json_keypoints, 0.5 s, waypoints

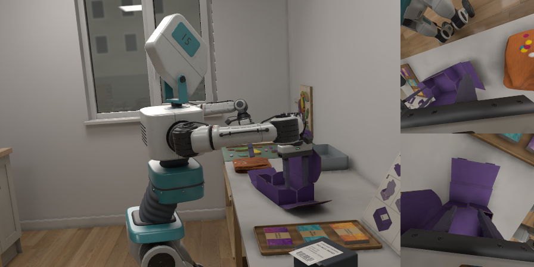R 505 -116 80, 1 0 -100, -100 2 -1, 65. L 474 257 129, 0 -44 -90, 37 83 -41, 0. Base. Camera -211 -1413 559, 25 95 -17, 96 -26 -7
{"right": {"points": [503.5, -115.8, 199.9, 547.4, -116.3, 80.3, 462.0, -114.9, 79.5]}, "left": {"points": [474.5, 309.9, 236.4, 477.9, 265.1, 124.6, 470.6, 248.4, 132.9]}, "base": [0.0, 0.0, 0.000]}

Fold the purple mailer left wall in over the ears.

{"right": {"points": [505.7, -116.7, 191.0, 548.4, -117.2, 70.9, 462.4, -115.9, 71.1]}, "left": {"points": [510.3, 339.9, 176.2, 508.9, 298.6, 63.1, 508.1, 280.5, 71.5]}}
